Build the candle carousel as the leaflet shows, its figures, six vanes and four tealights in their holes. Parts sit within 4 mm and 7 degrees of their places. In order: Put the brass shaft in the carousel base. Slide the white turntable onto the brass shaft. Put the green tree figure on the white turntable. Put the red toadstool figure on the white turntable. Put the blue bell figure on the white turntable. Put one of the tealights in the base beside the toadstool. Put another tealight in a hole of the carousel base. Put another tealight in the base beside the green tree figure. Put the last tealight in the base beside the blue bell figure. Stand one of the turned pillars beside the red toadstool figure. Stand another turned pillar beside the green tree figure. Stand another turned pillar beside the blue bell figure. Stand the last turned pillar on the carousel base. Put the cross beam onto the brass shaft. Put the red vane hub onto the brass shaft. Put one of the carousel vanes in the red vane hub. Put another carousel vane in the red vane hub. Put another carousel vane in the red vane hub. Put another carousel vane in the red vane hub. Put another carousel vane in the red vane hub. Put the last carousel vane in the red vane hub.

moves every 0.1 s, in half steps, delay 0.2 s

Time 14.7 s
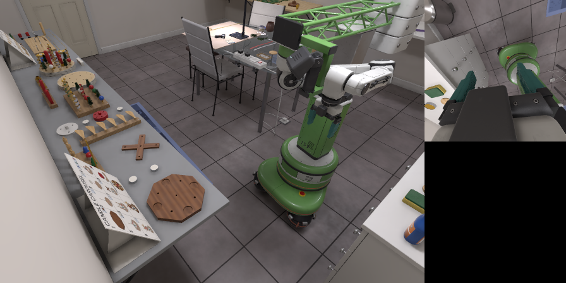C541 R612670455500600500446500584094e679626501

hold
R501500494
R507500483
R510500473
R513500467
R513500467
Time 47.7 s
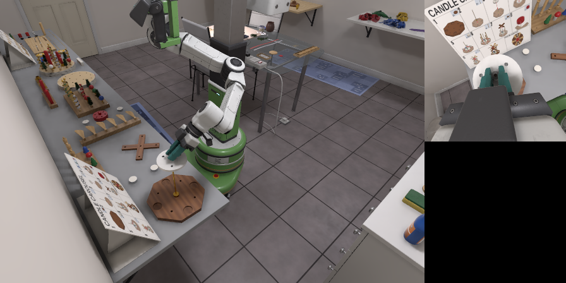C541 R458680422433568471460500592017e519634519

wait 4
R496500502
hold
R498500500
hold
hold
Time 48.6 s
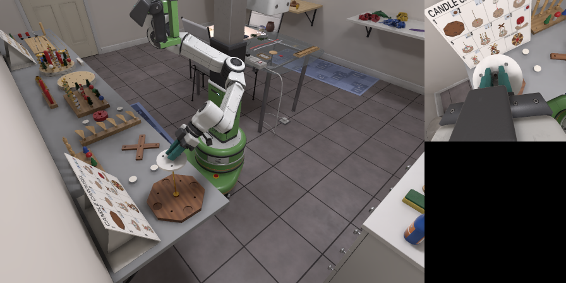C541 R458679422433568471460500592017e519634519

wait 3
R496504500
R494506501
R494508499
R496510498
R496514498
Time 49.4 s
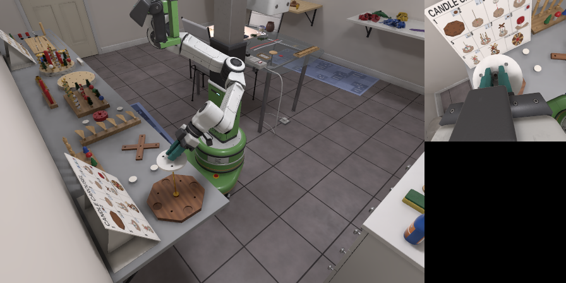C541 R458679422433568471460500592017e519634519

R496518500
R496522500
R496526500
R496534500e492516497
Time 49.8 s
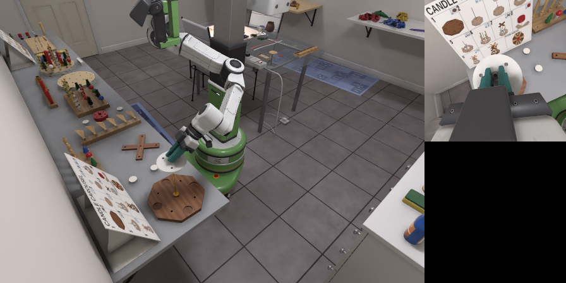C541 R458682422433568471460500592017e518636519

R496542502
R498552502
R498560500500500500500
R496566500e479538494
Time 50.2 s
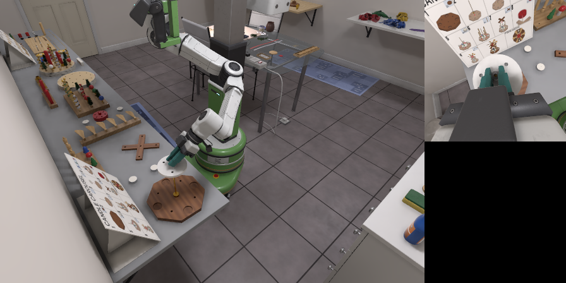C541 R458688422433568471461500592017e517639519

R496570502e479536494
R498572502e477538494
R498572502e475540494
R496572502e473538492
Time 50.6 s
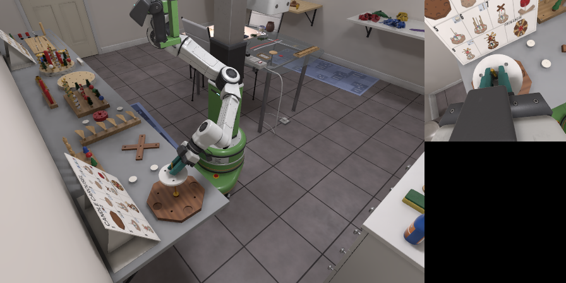C541 R458702422432568471461500592017e513647519

R496570500
R498568500
R498564502
R498556502
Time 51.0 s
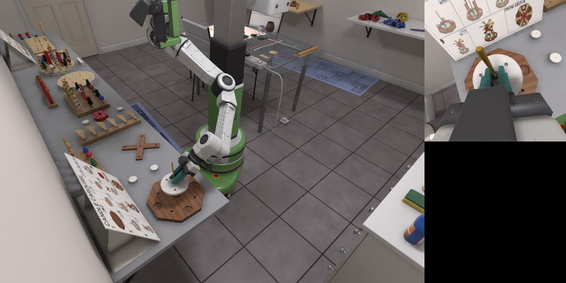C541 R458717422432568471461500592017e508655518

R498548502
R498536502
R498524502
R498514500
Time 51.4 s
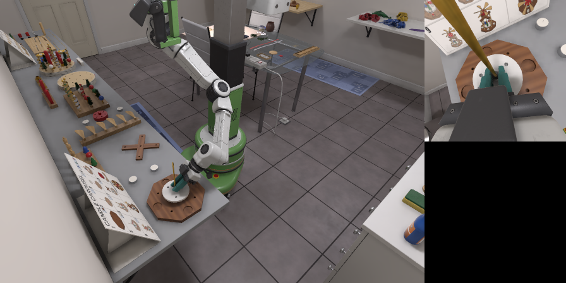C541 R458729422432568471461500592017e503661517

R498508500e497496486
hold
hold
hold
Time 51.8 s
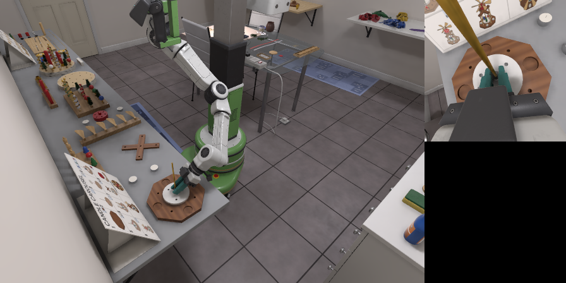C541 R458732422432568471461500592017e501663517

R498506502500500498519
hold
hold
hold
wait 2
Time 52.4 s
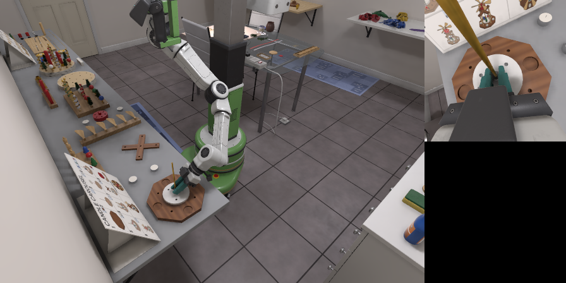C541 R458732422432568471461500592021e501662517

hold
hold
R498498502
R502494504
R511488507
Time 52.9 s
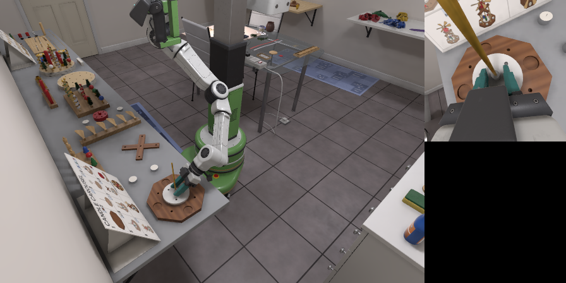C541 R458732422433568471461500592036e501662517

R517482510
R523476512
R525474514
R519478512
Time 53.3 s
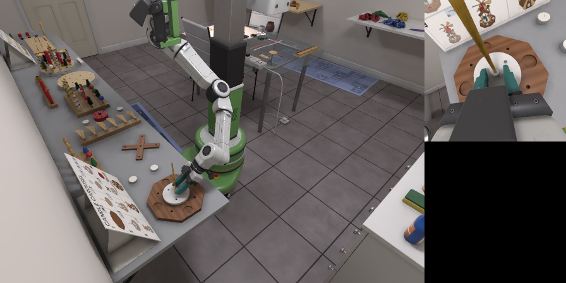C541 R460730423433568471461500592036e503661518

R513486509
R505492506
hold
hold
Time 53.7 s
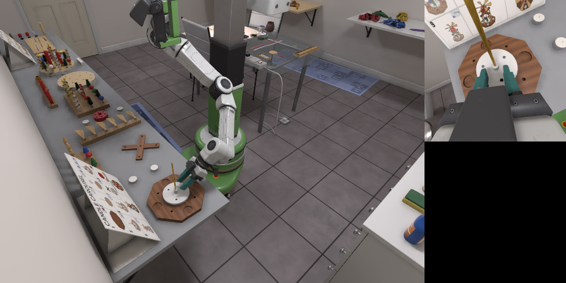C541 R465725425433568471461500592036e507659521

hold
B499499504
B496499516
B493498532
B489498547
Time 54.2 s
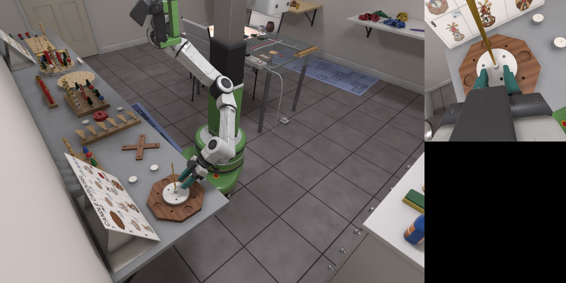C541 R467724425433568471460500592036e507659522

B486497558
B485496564
B485496564
B486497560
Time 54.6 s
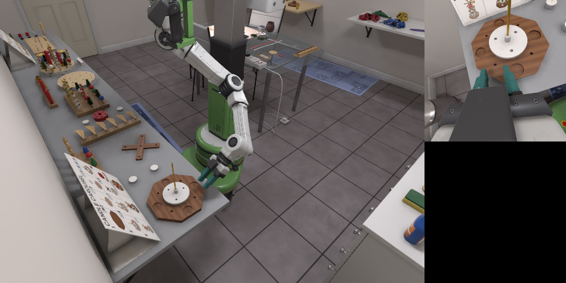C541 R494724426437568462448500586036e521659527

B488498551
B491498537
B495499520
hold
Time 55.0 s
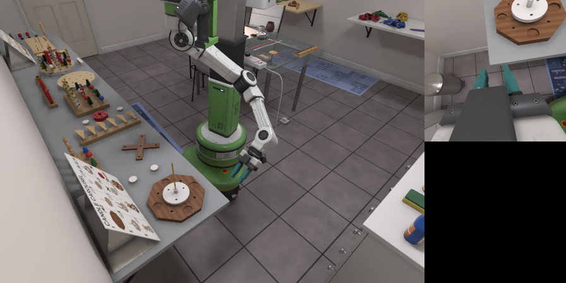C541 R526724432444568452435500576036e538659537

hold
hold
hold
R498502500
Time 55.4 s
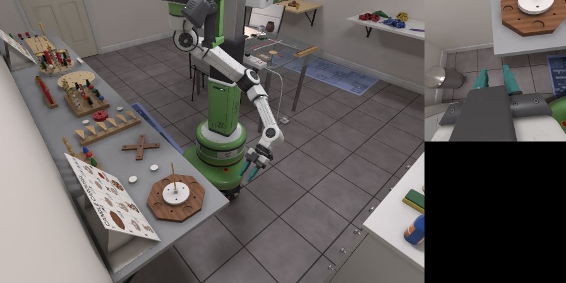C541 R536724434447568450431500573036e541659539

hold
hold
R482496502500500500510
R464492505
R441486509
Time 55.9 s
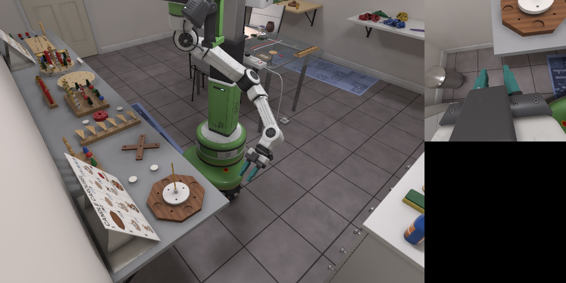C541 R536724434447568450431500573036e541659539

R419482513e503496528
R397478515e505494530
R383478519e504494526
R375484519502506498500e505492512
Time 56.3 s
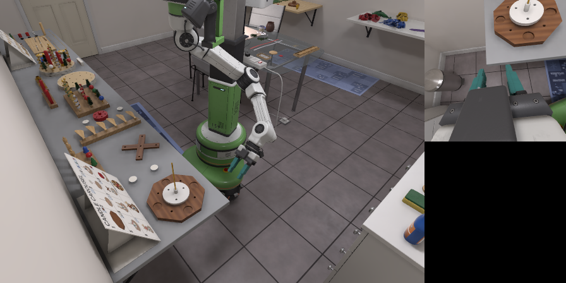C541 R525721436447568450431500573046e541658545

R373492522506510495500e509486493
R372502524507518491500e513478469
R370506528509524487500
R372506530513530485500
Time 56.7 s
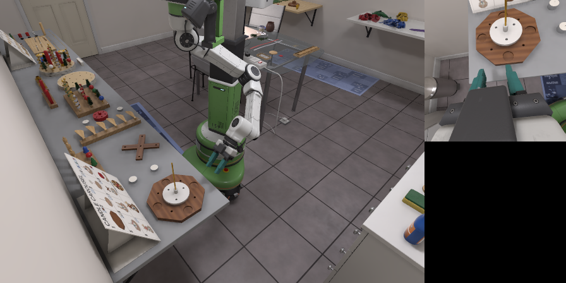C541 R500717440446570452434500575046e543656547

R374504530512532483500
R374502528510532483500
R374500528509530483500
R374500528509526483500
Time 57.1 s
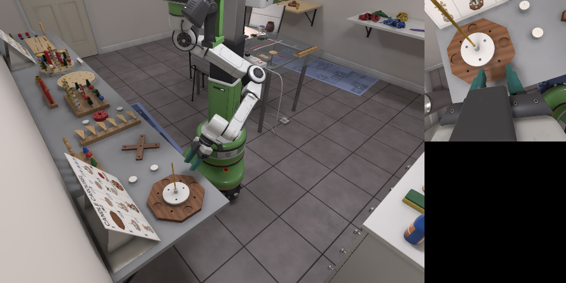C541 R473718446446578469450500587046e546649531

R374500528507522485500e465494401
R374498526505520488500e453502404
R376498525505520488500
R376498525503516490500
